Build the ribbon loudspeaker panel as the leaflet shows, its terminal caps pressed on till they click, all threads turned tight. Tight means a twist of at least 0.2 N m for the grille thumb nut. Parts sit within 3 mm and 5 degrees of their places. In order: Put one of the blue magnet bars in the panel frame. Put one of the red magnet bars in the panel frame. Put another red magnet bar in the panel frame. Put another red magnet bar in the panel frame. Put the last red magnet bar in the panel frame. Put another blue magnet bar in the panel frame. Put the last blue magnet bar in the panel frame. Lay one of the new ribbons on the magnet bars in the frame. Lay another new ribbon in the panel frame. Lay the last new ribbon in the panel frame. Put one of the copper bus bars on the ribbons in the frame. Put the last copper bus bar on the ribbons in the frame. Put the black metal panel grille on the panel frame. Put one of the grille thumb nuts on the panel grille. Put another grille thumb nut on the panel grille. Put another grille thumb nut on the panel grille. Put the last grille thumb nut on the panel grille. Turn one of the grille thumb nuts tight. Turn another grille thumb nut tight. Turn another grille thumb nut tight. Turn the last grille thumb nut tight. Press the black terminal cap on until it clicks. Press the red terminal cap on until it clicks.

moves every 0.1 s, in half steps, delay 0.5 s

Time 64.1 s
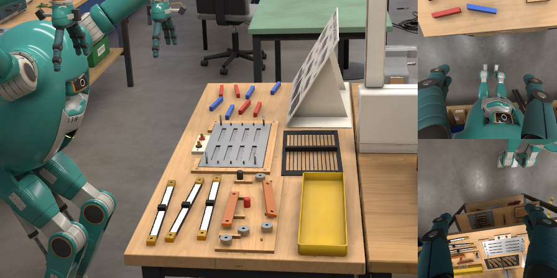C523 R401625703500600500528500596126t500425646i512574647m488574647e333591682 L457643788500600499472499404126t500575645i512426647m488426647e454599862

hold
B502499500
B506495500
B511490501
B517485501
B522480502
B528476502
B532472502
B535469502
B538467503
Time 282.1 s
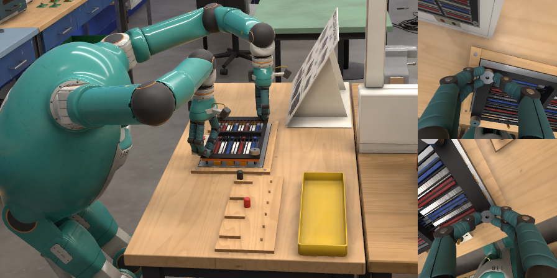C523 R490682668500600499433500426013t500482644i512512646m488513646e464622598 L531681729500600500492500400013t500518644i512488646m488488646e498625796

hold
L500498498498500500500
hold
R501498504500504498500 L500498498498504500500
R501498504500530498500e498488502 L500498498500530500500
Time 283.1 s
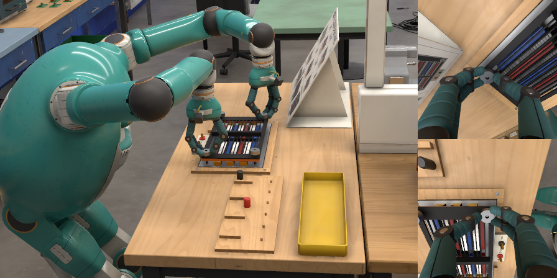C523 R489682668500600500401500512013t500482644i512512646m488512646e463620598 L531681729500600500415500448013t500518644i512488646m488488646e499627796

hold
hold
R500498502500532498500 L500498498498530500500
R500498502500564498500 L500498498498562502500
R500498502500574500500 L500498498500574502500
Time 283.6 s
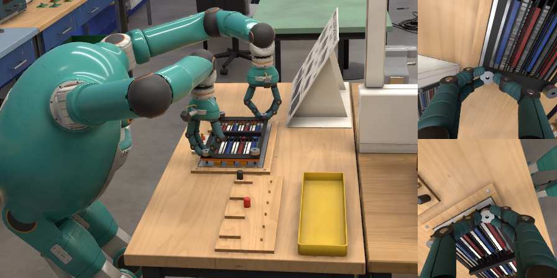C523 R489682668499600500420500560013t500482644i512511646m488512646e463619598 L531681729500600500400500498013t500518644i512488646m488488646e499628796

R500498502500570500500e496486501 L500498498500570500500
R500498502500546500500 L498498498500546500500
hold
hold
hold
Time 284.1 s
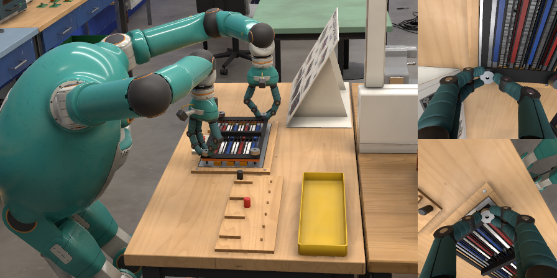C523 R489682668500600500436500577013t500482644i512511646m488512646e463618598 L531681729500600500402500521013t500518644i512488646m488488646e499629796

R502498502500512498500t500530484m500473486 L500498498498530502500
R502498502500522498500 L498498498498556502500
R502498502500526500500 L498498498500566500500e500500500
R502498502500526500500 L498498498500564500500
L498498498500542502500
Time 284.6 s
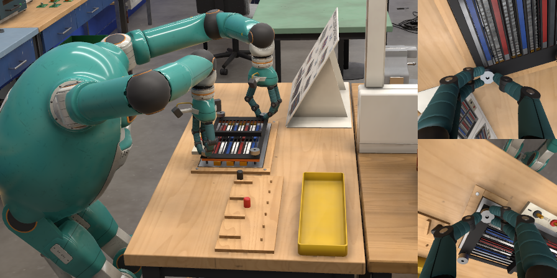C523 R489682668499600500465500594013t500482644i512511646m488512646e462617599 L531681729500600500414500552013t500518644i512488646m488488646e499630796

R500498502500506498500 L498498498500518502500
hold
hold
R502498502500500500500t500523489i500483492m500479490 L498498498500500500500t500477489i500520490m500520491
R502498502500498500500t500508497i500494498m500493497 L498498498500498500500t500492497i500507497m500507497
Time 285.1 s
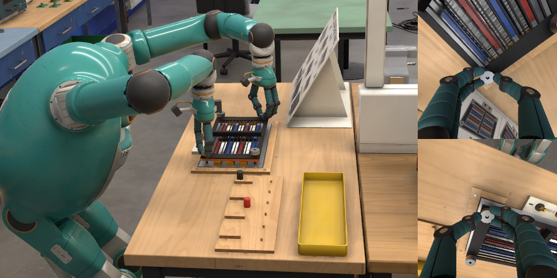C523 R489682668499600500481500598013t500482644i512511646m488512646e462616599 L531681729500600500444500583013t500518644i512488646m488488646e499630797

R502498502500496500500t500499500i500501500m500501500 L498498498500496500500t500501500i500499500m500499500
R502498500500496500500t500498500i500502500m500502500 Lt500502500i500498500m500498500
R502498500500496500500t500498500i500503500m500503500 L498500498500496500500t500502500i500497500m500497500
R502496500500496500500t500497500i500504500m500503500 L498496498t500503500i500497500m500496500
R500476500500496500500m500503500 L498478498500498502500t500505500i500493500m500491500
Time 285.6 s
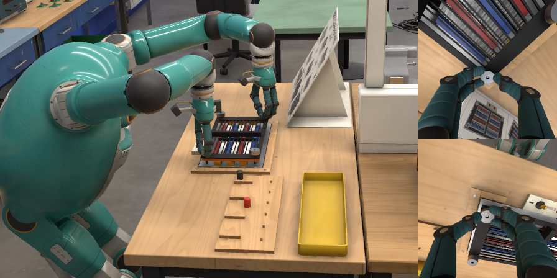C523 R489682668500600500482500598013t500482644i512511646m488512646e462616599 L531681729500600500449500586013t500518645i512488646m488488646e499630796

R502456500500492500500t500499500 L498458500500492502500m500491499
R508450498500458500500t500502500i500504500m500504500 L492450502500458500500t500501500m500494499
R516456499500422500500t500501500i500505500m500505500 L484456503500424498500t500498500m500498500e491464504
R522470498500402500500t500500501m500504500 L480470504500406498500i500499500
R522486498500398500500i500503500e507504503 L480484504500400500500m500501500
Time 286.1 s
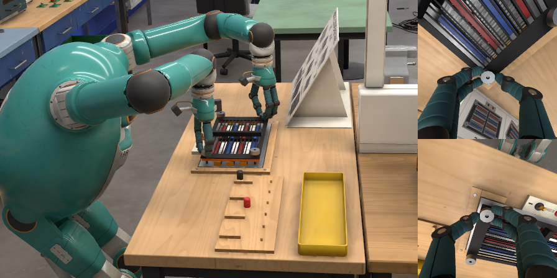C523 R490682668500600500479500598021t500478644i512515646m488516646e462616599 L531681728500600500446500584021t500522645i512484646m488484647e499630796

R522496498500396500500 L480494502500396500500m500501500
R524498495502394500500 L480496504500396500500
R524500495502394500500 L480498504500396500500
R522498498500396498500e509510504 L480500502500398500500e492482510
R522498498500396498500e509508504 L478500502500398500500
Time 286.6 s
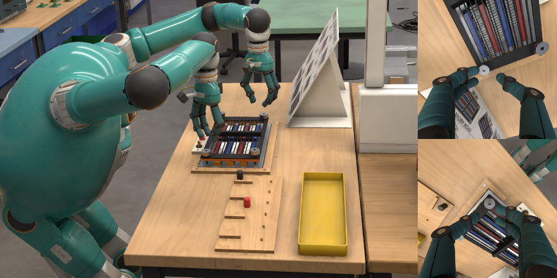C523 R493670668500600500435500576027t500477645i512521646m488522647e462615600 L528670729501600500413501550030t500524645i512478646m488476646e497623797

R522500496500396498500e509512504 L478498504500398500500
R522500496500396500500e511514506 L480500502500398500500
R522500498500394500500e509510504 L480500502500396500500
R522500498502396500500 L480500504500396500500
R522500498502394500500 L478500504500396500500
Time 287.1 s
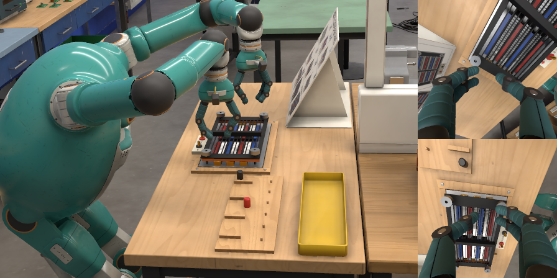C523 R499670667500600500401500489028t500477645i512522646m488522647e465618600 L523669730500600500410500457029t500523645i512478647m488477646e496619799

R522498498500396498500 L480500502500398500500
R522500496500396498500 L480500502500398500500e489478504
R522500498500396500500 L480498504502398500500
R522498496500396500500e510508508 L480498504502398500500
R522500498500396500500e507504507 L480500502500398500500
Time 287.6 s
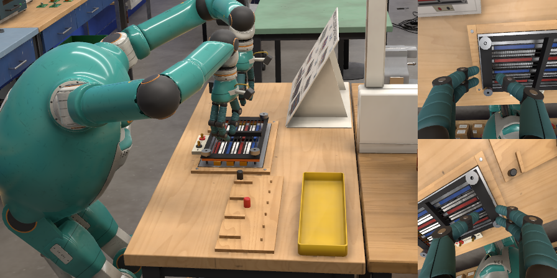C523 R505670666500600500454500411028t500477645i512522646m488522647e467621602 L517669731500600500484500401029t500523645i512478647m488477646e493615802

R522500498500394498500 L480500502500396498500
R522500498502394498500 L478500502500396500500
R522500496500396500500 L478500504500398500500e487478505
R524500495500396500500 L480498504500396500500e484474503
R524500497500394500500 L480498502500396500500e486476501
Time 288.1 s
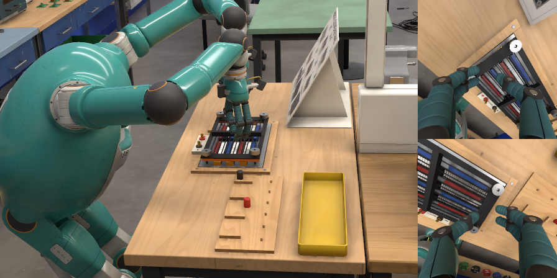C523 R511669665500600500547500412028t500477645i512522646m488522647e470625603 L511669732500600500571500429029t500523645i512478647m488477646e490610804

R522502498500398500500 L480500502500398500500e488480500
R520504498500406498500 L480500502500398500500e486480503
R514506497500430498500 L480502504500400500500e486480501
R508506498500456500500 L482504504500410500500e488482500
R504504499500478500500 L486506503500432500500
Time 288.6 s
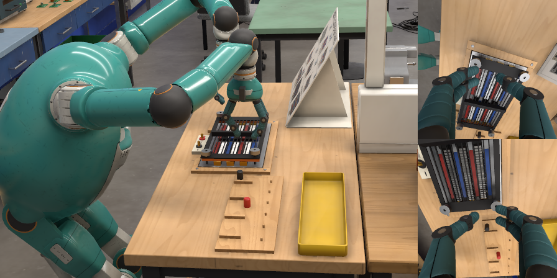C523 R517669664500600500599500490028t500477645i512522646m488522647e473628605 L506669732500600500598500518029t500523645i512478647m488477646e487604805

R502502500500492500500 L490508502500456500500
L496504501500478500500
hold
hold
L500500500500500500500
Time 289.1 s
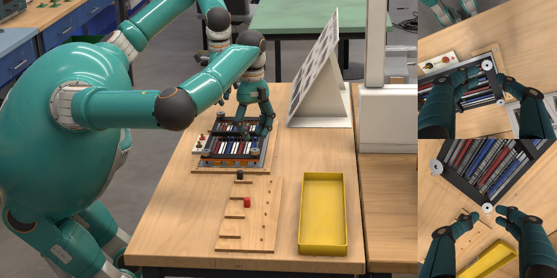C523 R521671663500600500581500559028t500477645i512522646m488522647e475630607 L501669733500600500545500589029t500523645i512478647m488477646e483599805

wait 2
R500512500 L500512500
R500524500 L500524500
R500534500 L500532500
R498536500 L500534500
R498530500 L500528500
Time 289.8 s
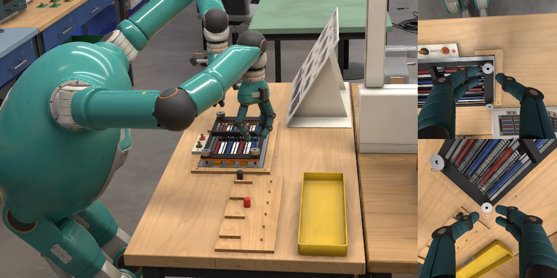C523 R521671663500600500579500562028t500477645i512522646m488522647e475631607 L499670734500600500526500597029t500523645i512478647m488477646e483598806

R500522498 L500520502
R500512498 L500510500
R500504500 L500504500
hold
hold
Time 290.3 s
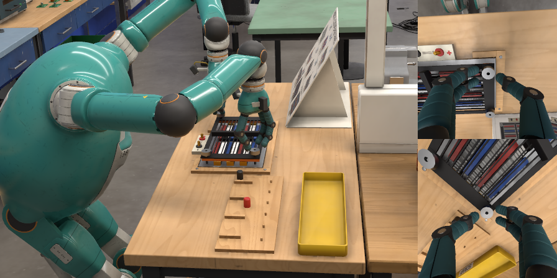C523 R521678664500600500579500562028t500477645i512522646m488522647e475634606 L499677733500600500526500597029t500523645i512478647m488477646e484600805

R500502500500504500500t500505500i500496500m500495500 L500502500500502500500t500496500i500505500m500504500
R500504500500506500500 L500504500500506500500
R500504500500506500500t500505500i500496500m500495500 L500504500500508500500i500505500m500504500
R500502500500508500500t500499500i500496500m500495500 L500502500500508500500t500502500i500505500m500504500
R500502500500510500500i500496500m500495500 L500500500500510500500i500505500m500504500
R500500502500518500500i500496501m500495500 L500500500500520500500i500505500m500504500
